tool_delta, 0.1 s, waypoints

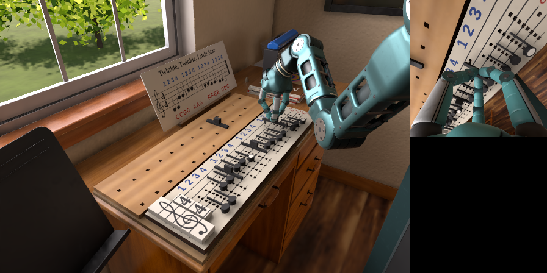R 208 454 838, -2 100 2, 81 3 -59, 5, tips 0 -9 152, 9 5 152, -11 6 152. Base. Camera 528, -2 53 85, 100 3 0

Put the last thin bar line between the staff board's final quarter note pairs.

R500500505500500500495t500506497i491495495m508496496 B500500500
